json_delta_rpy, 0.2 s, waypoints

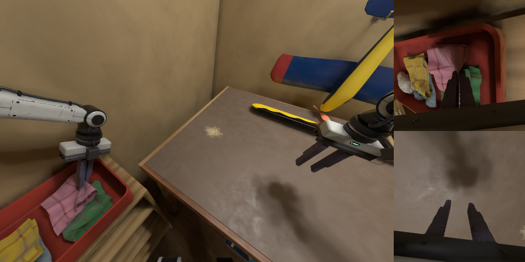R 389 -378 911, 6 13 -99, 41 90 14, 39. L 358 421 835, -48 32 -82, 68 -46 -58, 4. Base. Head 0 45. Camera 151 0 1311, 71 0 -71, 0 -100 0

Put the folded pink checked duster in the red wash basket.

{"right": {"position": {"x": 0.0, "y": 0.0, "z": -0.1}}, "left": {"position": {"x": 0.7, "y": -0.8, "z": -4.8}, "rotation": {"roll": -1.0, "pitch": -1.5, "yaw": 0.0}, "grip": 0.11}, "head": {"pan": 0.1, "tilt": 0.0}}
